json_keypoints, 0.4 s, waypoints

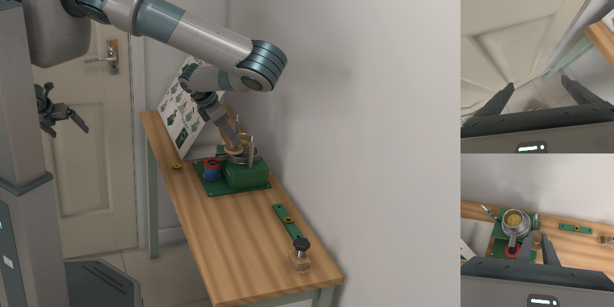R 388 -441 198, 43 -30 -85, -57 -82 0, 23. L 317 284 -12, 58 6 -81, 47 -84 27, 128. Base. Camera -865 -1281 1059, 71 48 -52, 59 -81 5
{"right": {"points": [336.0, -403.9, 299.6, 400.1, -423.0, 197.7, 375.7, -458.1, 197.9]}, "left": {"points": [247.7, 276.5, 86.0, 351.6, 221.4, 8.2, 282.6, 346.2, -31.4]}, "base": [0.0, 0.0, 0.000]}

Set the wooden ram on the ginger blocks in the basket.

{"right": {"points": [407.2, -370.0, 315.2, 473.3, -382.6, 214.1, 456.1, -416.3, 214.2]}, "left": {"points": [246.8, 276.0, 85.4, 351.2, 221.8, 7.6, 282.2, 346.8, -31.3]}, "base": [0.4, 0.4, 0.000]}
